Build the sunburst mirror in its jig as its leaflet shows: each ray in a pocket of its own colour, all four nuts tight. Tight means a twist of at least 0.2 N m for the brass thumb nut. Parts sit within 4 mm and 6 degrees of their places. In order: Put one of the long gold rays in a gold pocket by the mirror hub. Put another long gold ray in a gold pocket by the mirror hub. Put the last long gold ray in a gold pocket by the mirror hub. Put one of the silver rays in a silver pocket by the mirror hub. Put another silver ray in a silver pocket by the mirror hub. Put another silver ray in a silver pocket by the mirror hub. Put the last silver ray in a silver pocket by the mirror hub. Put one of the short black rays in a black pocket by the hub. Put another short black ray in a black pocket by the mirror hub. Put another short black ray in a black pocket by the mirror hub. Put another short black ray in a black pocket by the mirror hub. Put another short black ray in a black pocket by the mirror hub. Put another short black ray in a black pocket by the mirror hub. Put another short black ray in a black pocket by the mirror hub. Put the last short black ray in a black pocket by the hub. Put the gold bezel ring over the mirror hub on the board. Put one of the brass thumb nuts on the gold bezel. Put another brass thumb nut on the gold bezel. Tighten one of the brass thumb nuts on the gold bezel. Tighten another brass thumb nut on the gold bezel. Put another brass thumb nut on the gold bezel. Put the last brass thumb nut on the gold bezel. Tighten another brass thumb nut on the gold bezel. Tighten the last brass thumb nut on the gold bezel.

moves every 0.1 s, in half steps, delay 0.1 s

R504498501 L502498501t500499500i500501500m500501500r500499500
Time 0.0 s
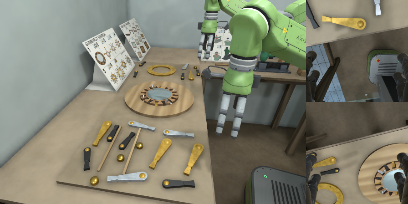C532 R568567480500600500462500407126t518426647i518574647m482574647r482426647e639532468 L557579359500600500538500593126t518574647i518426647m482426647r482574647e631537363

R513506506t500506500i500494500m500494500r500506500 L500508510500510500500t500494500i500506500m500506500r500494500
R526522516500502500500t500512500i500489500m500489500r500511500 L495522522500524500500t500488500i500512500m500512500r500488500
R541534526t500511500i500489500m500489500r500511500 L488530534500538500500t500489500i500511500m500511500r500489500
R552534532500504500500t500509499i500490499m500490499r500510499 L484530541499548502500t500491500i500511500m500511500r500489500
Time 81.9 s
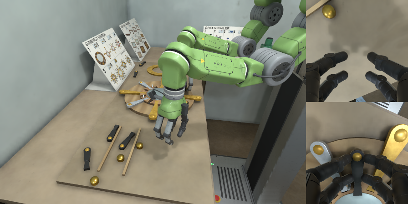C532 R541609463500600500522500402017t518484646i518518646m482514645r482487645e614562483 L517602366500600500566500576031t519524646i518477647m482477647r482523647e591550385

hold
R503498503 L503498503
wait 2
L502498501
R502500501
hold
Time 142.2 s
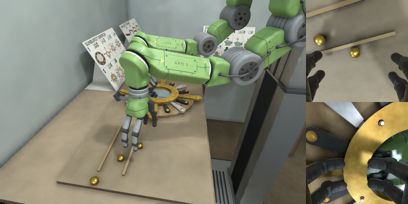C532 R490614460504600498599496483031t519476630i518523630m482524630r482476629e564556475 L492604370501600500548500588109t518562647i518437647m482437647r482563647e567549382

Rt500497500i500502500m500503500r500498500 L488498493500554500500t500495500i500510500m500511500r500489500
Rt500495500i500506500m500506500r500495500 L488498490498556499500t500495500i500511500m500513500r500488500
R502496501t500496501i500507501m500507501r500496501e500498500 L488498490497558500500t500493500i500512498m500513495r500487496e483514496
R502484501i500507501m500506501 L489498491497558500500t500492500i500511495m500512491r500488492
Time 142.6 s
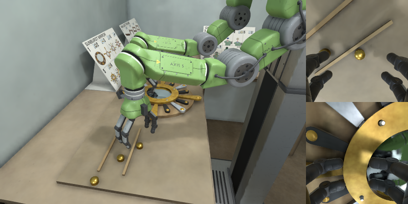C532 R491614459504600498599495484037t518473630i518526630m482527630r482473629e564556475 L489604368501600499577500564090t518555647i518449647m482451647r482550647e564550381

R503468503500502500500i500503501m500502501 L488498493500558500500t500492500i500512488m500512485r500488485
R507454513500506500500i500499500m500499500 L486498491500558500500t500492497i500512486m500511489r500489488
R515450533500510500500 L486498491497558500500t500491493i500511490m500510494r500489493
R521458556500516500500 L488498493497558500500t500491489i500509495m500503498r500496498
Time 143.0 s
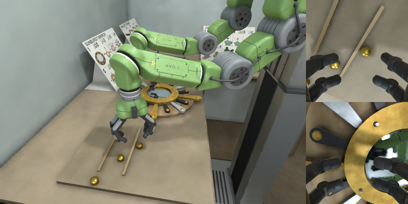C532 R491609460504600498598496482045t519470631i518531631m482531631r482470630e564555475 L486604366501600499596500527062t518544646i518466635m482469632r482532633e561552381

R529472578502522501500 L488496493499558502500t500488487i500503498m500504499r500496499
R539486598503528500500 L489498491499558502500t500490491i500503499
R544496611501532498500 L489498491497558500500t500492496i500502500m500502500r500498500
R545500616500534500500 L486498491497558500500t500500503i500504499m500503499r500497499
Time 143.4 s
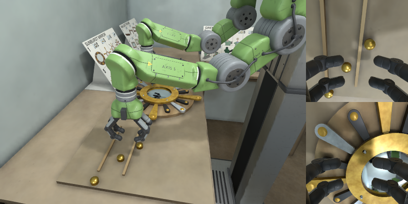C532 R496602475503600498594497467043t519470631i518530630m482530631r482470630e571555480 L483604364499600497599500484041t518530631i518473630m482474630r482526630e558553380

R543500618502534501500 L486498491499558502500t500499503i500512496m500512496r500488496
R543500618503534500500 L486498491499558502500t500502498i500500501m500500501r500500501
R543500618503534500500 L489500491499558502500t500496497i500498501m500498501r500502501
R545500616504534501500 L489500491499558502500i500494502m500494502r500506502
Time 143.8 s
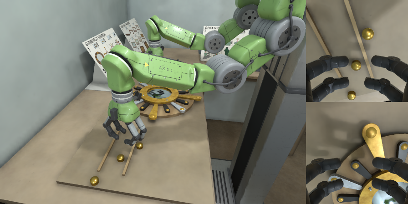C532 R505602499501600497584497445043t519470631i518530630m482530631r482470630e578556486 L479604362498600497584500445031t518528633i518481629m482481629r482519629e555554379

R546500618504534501500 L488498490499558502500
R546500618504534498500 L486496491499558502500
R543500615504534498500 L488498490499558502500
R539500601503530500500 L488498490499558502500
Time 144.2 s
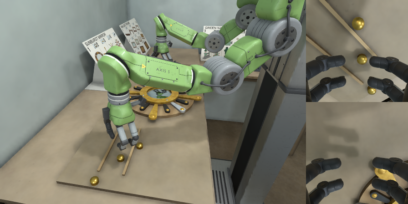C532 R515602523500600498568498427043t519470631i518530630m482530631r482470630e581556490 L476604360496600498553500415034t518525631i518475631m482475631r482525631e553555378

R533500583503524500500 L488502490499558502500
R522500559503516500500 L488516490500558503500
R515500535503510500500 L488534490500556503500
L489542491499550502500
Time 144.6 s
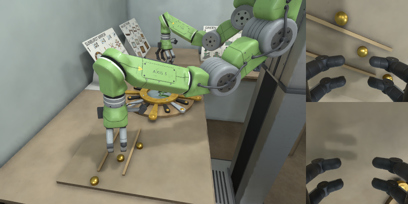C532 R521602541500600499554499416043t519470631i518530630m482530631r482470630e580556495 L473605358494600499514500401034t518525631i518475631m482475631r482525631e551556377

R505498504 L491538492499540502500
L497528495500528503500
L500518497500518503500
L501508498
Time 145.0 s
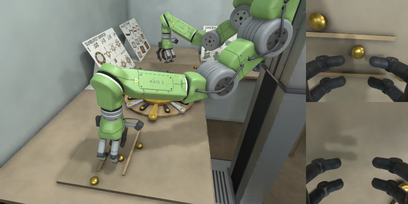C532 R522602543500600500552500415043t519470631i518530630m482530631r482470630e580556496 L471613357494600502484501401034t518525631i518475631m482475631r482525631e549558376

hold
hold
L500498500500500500500
hold
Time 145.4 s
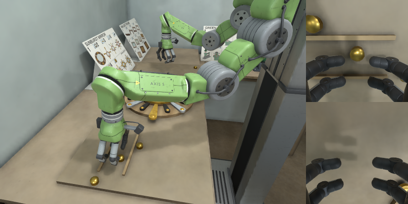C532 R522602543500600500552500415043t519470631i518530630m482530631r482470630e580556496 L471614356493600502480500402034t518525631i518475631m482475631r482525631e550558376

hold
L502506501
L503514503
L503522500
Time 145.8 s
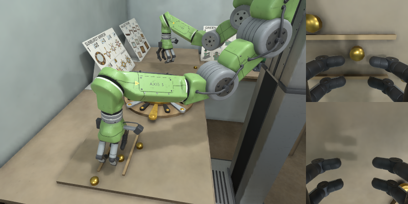C532 R522602543500600500552500415043t519470631i518530630m482530631r482470630e580556496 L471615357493600502480500402034t518525631i518475631m482475631r482525631e549558376

L503524500498500499500
L503518500
L500508500
hold
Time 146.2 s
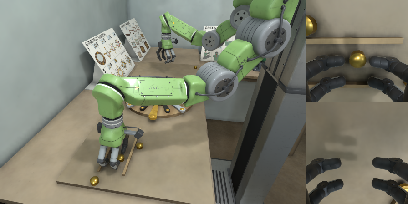C532 R522602543500600500552500415043t519470631i518530630m482530631r482470630e580556496 L471620357494600501480500402034t518525631i518475631m482475631r482525631e549559376

L503500500
hold
hold
Lt500495500i500503500m500503500r500497500
L501498498500498500500t500493500i500508500m500508500r500492500
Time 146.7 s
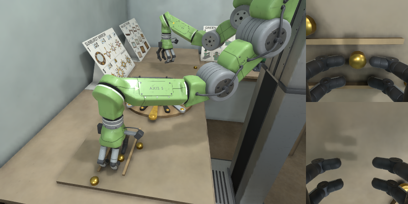C532 R522602543500600500552500415043t519470631i518530630m482530631r482470630e580556496 L471620357494600501480500402034t518525631i518475631m482475631r482525631e550559376

Li500511500m500510500r500489500
Li500505500m500505500r500495500
L502500501t500503500i500501500r500498500
Lt500497497i500509495m500508496r500492496
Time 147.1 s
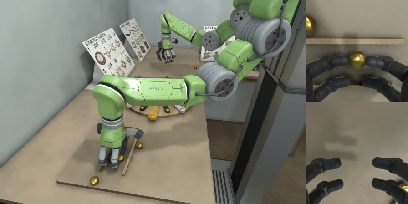C532 R522602543500600500552500415043t519470631i518530630m482530631r482470630e580556496 L471620356494600501481500402021t518519631i518482631m482484631r482516631e549559376

Lt500490493i500518489m500517489r500483489
L503496500t500485491i500523485m500521485r500479485
L503482500i500521487m500514491r500486491
L503466503t501483491i500524486m500514493r500486493
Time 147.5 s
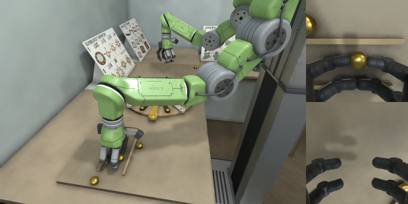C532 R522602543500600500552500415043t519470631i518530630m482530631r482470630e580556496 L471620357494600501481500402019t518519629i518484629m482493624r482507625e550559376

L506454515502490501500t501484492i500523487m500512495r500488494
L513448534502478501500t501485493i500522488m500511495r500489495e511500512
L523442557500460500500t500488493i500519489m500508496r500492495e521500522
L532446581501442498500t500491495i500515492m500504498r500496498e529500528
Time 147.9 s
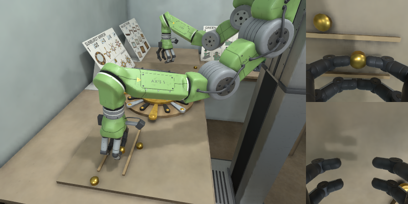C532 R522602543500600500552500415043t519470631i518530630m482530631r482470630e580556496 L472612360493600501488500401018t519518630i518484631m482495626r482506626e551558377

Re499498502 L542466604501426498500t499493497i500511495m500501500r500499500e540496533
L552488617501416498500t499495498i500509496m500498501r500501501
L558498622501412498500t499497498i500507497m500497502r500503501
L561500622501410498500t500497499i500505498m500496502r500504502
